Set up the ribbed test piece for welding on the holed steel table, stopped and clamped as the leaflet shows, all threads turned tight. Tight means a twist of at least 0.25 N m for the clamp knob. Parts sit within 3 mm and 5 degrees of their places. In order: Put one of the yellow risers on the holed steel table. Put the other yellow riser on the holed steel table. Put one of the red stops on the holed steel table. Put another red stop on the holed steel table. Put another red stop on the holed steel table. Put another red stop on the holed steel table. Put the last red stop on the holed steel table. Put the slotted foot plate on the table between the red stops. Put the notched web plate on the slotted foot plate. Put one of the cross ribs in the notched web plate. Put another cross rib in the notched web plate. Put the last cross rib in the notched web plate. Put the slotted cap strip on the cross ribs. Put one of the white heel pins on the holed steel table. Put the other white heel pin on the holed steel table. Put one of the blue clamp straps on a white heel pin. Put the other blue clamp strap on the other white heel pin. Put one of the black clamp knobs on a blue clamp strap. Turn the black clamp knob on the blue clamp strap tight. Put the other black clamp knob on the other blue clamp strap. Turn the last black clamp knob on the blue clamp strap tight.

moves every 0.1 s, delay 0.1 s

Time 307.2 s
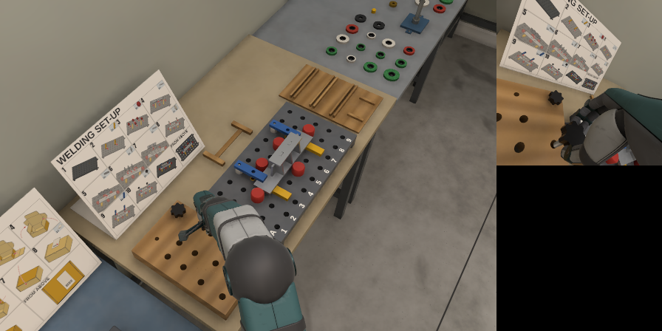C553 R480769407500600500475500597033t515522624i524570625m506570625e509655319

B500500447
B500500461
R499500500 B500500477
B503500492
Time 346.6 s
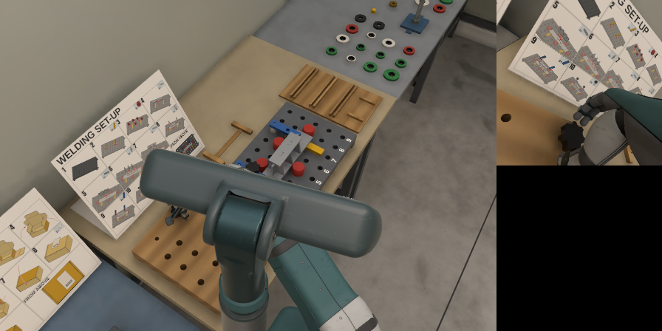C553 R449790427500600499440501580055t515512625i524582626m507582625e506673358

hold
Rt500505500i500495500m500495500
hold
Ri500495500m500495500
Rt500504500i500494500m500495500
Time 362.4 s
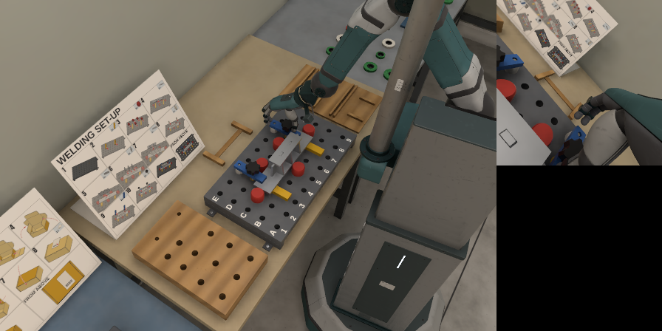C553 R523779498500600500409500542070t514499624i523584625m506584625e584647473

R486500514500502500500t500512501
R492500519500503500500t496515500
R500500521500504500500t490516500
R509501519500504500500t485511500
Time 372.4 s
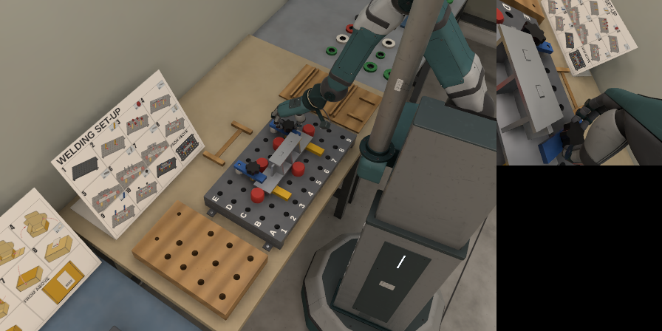C553 R531780498503598519402499519033t513523624i524571625m506571625e586645472

R501499503490515503500t505529491
R501499503490516504500
R502499503489517504500
R502500504489517504500t509529491
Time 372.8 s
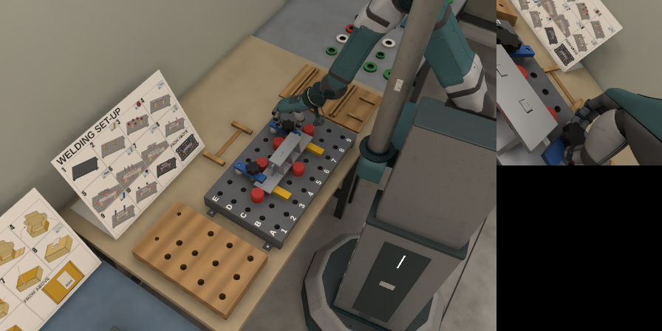C553 R530780498500600502409499542033t511523624i524570626m506572625e587645473

R503500503490517505500
R503499503491516506500
R503500503491516507500
R503500503491515507500t512528491
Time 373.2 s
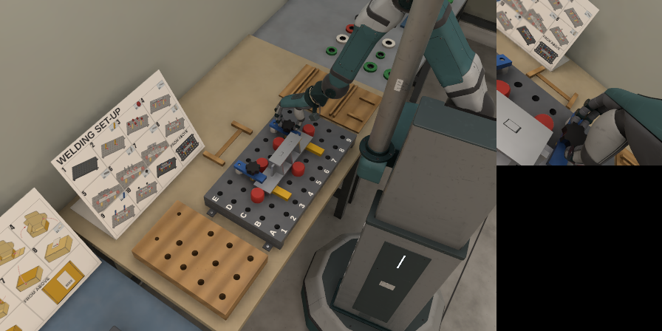C553 R531780498491599490421499561032t510524624i525570626m506572625e587645475

R503500502493513506500
R503500502494510505500
R503500502496507504500
R502500502498504502500t514528491i497484495
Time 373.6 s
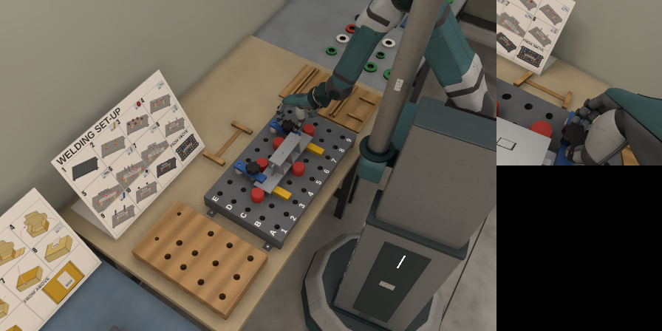C553 R531780498483597484430500571032t510524624i525570626m506572625e587646475

hold
hold
hold
Rt514528491i496484495
R502499502
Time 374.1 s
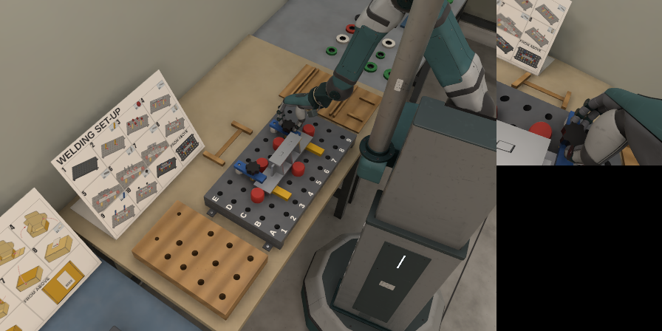C553 R531780498483597484431500572032t511524624i526570626m506572625e587646475

hold
Rt515528491
hold
R502500502
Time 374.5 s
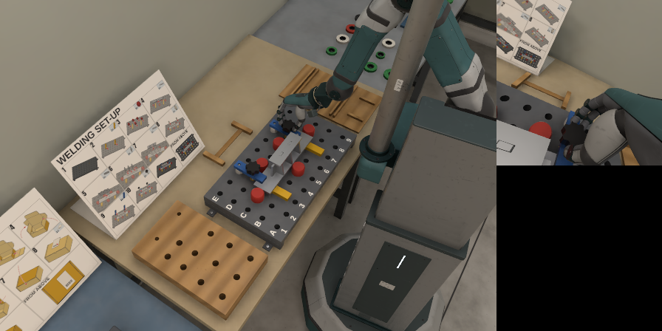C553 R531780498483597484431500572032t512524624i525570626m506571624e587646475

Rt511523493i497486496m500489497
Rt504509498i499495499m500496499
Rt499499500i500501500m500501500
Rt499497500i500503500m500503500
Rt500495500i500505500m500505500
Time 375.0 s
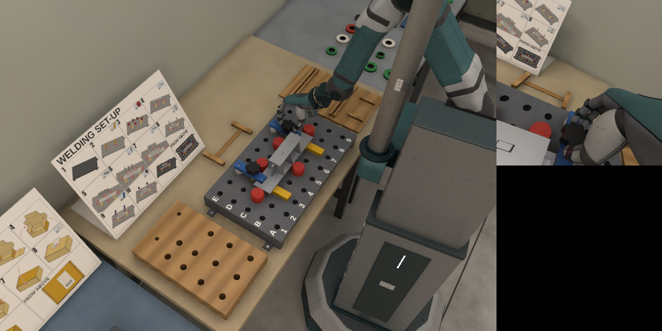C553 R531780498482597484431500572034t513523624i526571626m506572625e587646476

Rt501491500i499508499m500509500
Rt502493500i498507499m500506500
Rt502497500i499503499m500501500
Ri499500500
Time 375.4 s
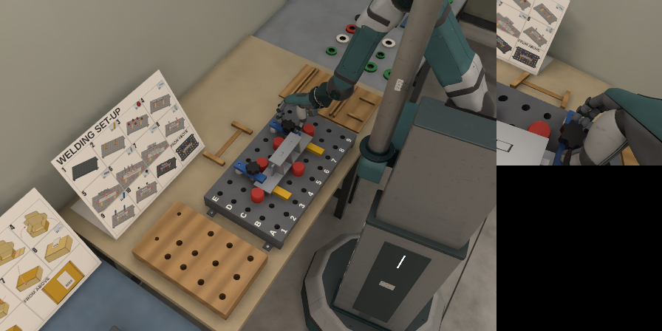C553 R531780499482597484432500573050t514514624i524579625m506580625e587646476

R500499500502496498500
R499499499505491495500
R499499499507487494500
R498499499509485493500
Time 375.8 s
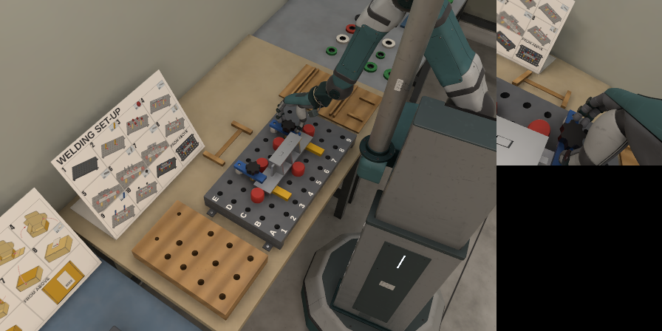C553 R531780499488598487426500567048t514515624i524579625m506578625e587645475

R498499499509484494500
R498500498509484494500
R499500498509484494500
R499500498510484495500
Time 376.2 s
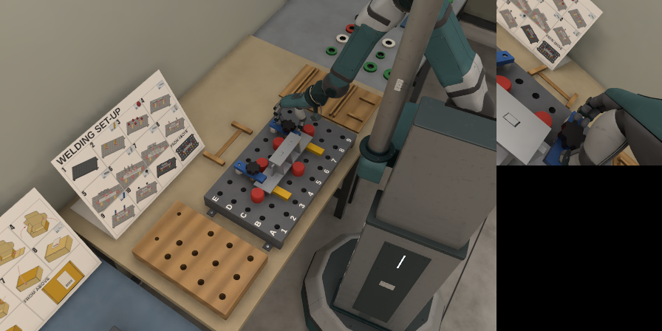C553 R531780499499600498413499549048t515515624i524579625m506578625e587645474

R500500497510484496500
R500500497510484496500
R500500498510485497500
R500500498509487498500
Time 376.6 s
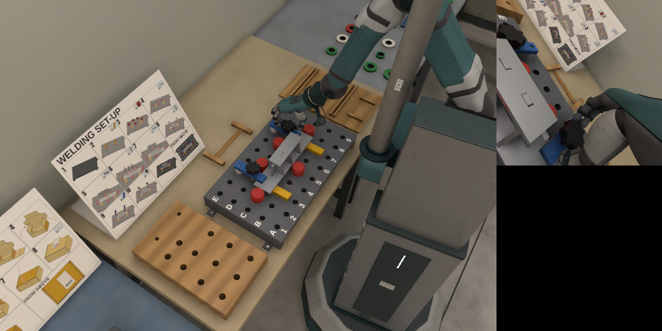C553 R531779499504599513404500528048t515515624i524579625m506578625e587645473

R500500498508490499500
R500500498506492499500
hold
hold
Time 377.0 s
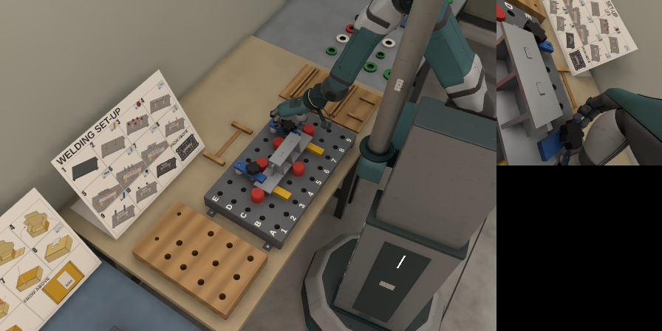C553 R531779498503597524401499514048t515515624i524579625m506578625e586645472

R500500500500500500500
Rt501505500i500495500m501496500
hold
hold
Rt500504500i500495500m500496500
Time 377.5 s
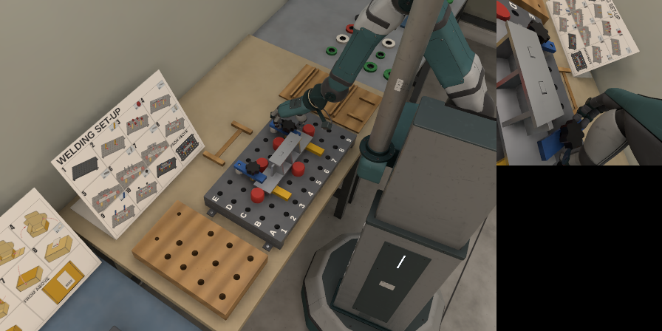C553 R531780498503597524401499514041t515519624i524575625m507575625e586645472

hold
Rt500503500i500501500m500496500
Rt500499500i500499500m500501500
Rt501509498i499495499m500496499
Rt501519496i499488498m499491498
Rt502528492i498485497m499486496
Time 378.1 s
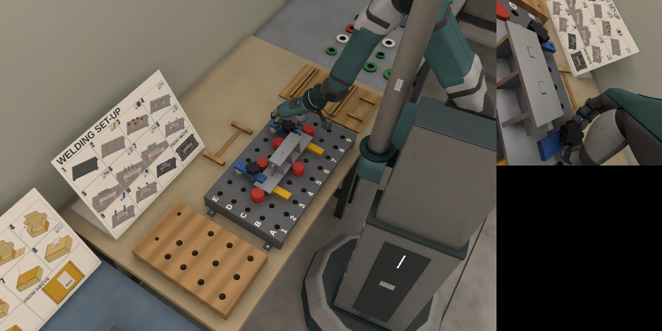C553 R531780498503597524401499514036t515522624i524573625m507573625e586645472

R501500500499502500500
R501500501495506501500i498484496m500486495
R500499502492511502500t503527492
R501499502490514502500
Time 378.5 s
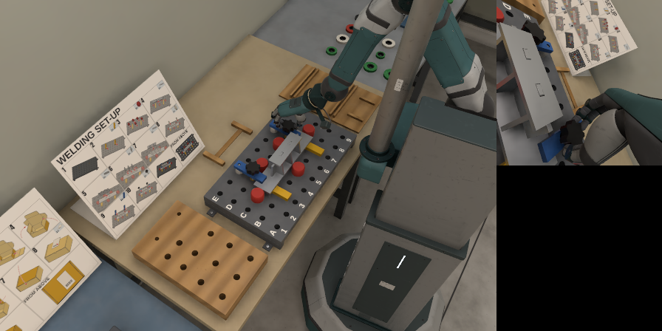C553 R531780498503598520402499519033t514524624i524572625m506572625e586645472

R501499503489516503500
R502500503489516504500
R502500504490516504500t508527492m499486496
R502499504490517505500
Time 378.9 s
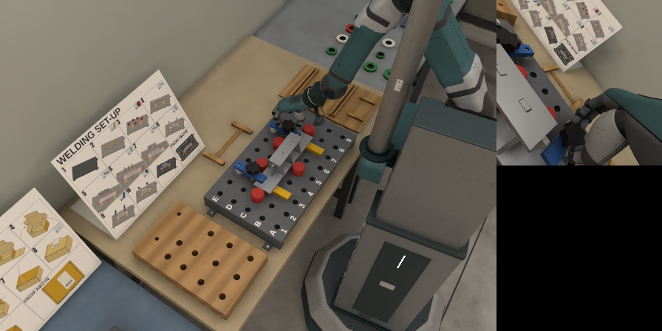C553 R531780498501600505408499540032t509524624i525570625m507572625e587645473

R503499504490517506500t512527492
R503500504490517506500t514527492
R504500504491517506500
R504500504491516507500t517527491
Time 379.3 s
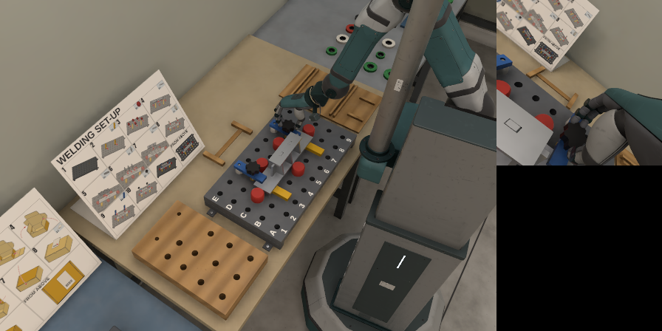C553 R531780498493599491419499559031t506525623i525570625m507572625e587645474

R504500504493514506500
R504500504494511505500t519526492m498485495
R503500504496508504500
Rt520526492i496485496m498484495
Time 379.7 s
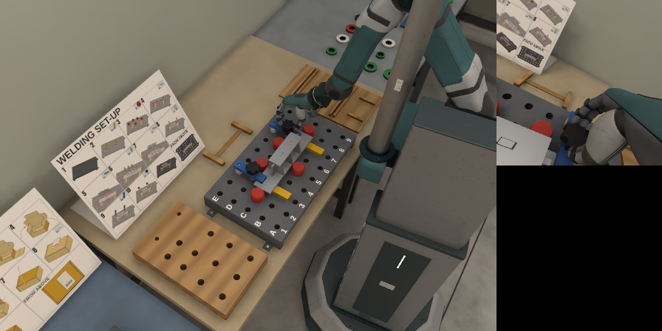C553 R531780498483597484430500572031t507525623i525570626m507572625e587646475

hold
Rt521527491
hold
hold
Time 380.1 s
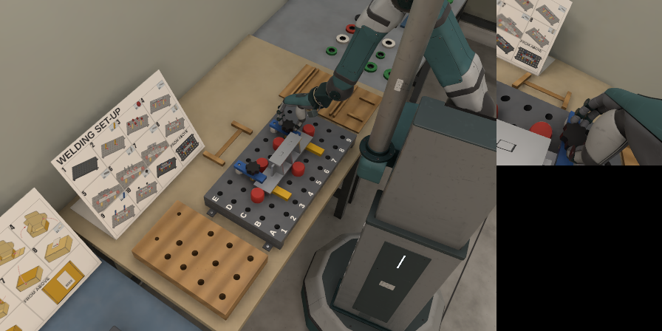C553 R531780498483597484431499572031t508525623i525571626m506572625e587646475

Rt521527491i496484495m499485495
R503500504
R503500505
hold
